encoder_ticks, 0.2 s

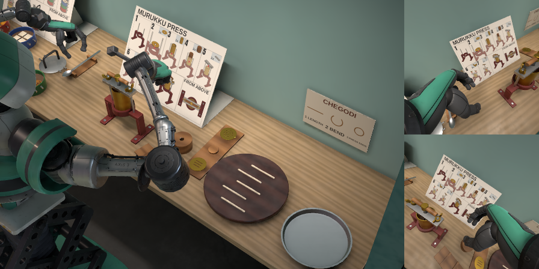R joints 115 70 -88 127 83 -70 58, 466 -156 275, -2 20 -98, 99 13 1, 33, tips 15 23 124, 24 71 125, 7 72 125, -10 40 66, -22 39 60. L joints 99 83 -83 121 95 -54 34, 481 220 223, -8 -38 -92, -98 20 1, 42, tips 15 -18 124, 24 -75 125, 7 -75 125, -10 -41 66, -22 -39 59. Torso joints 235. Base. Camera -408 -1111 1445, 51 44 -74, 62 -78 -4
3358,2839,1052,3494,2987,1256,2703,33,15,23,124,24,71,125,7,72,125,-10,40,66,-22,39,60,3170,2987,1107,3420,3127,1431,2438,42,15,-18,124,24,-75,125,7,-75,125,-10,-41,66,-22,-39,59,235,0,0,2048

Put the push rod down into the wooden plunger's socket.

3312,2964,1071,3448,3109,1324,2477,33,15,23,124,24,71,125,6,71,125,-10,40,66,-21,39,60,3170,2986,1107,3419,3126,1430,2438,42,15,-18,124,23,-76,125,7,-75,125,-10,-41,65,-21,-39,59,235,0,0,2048
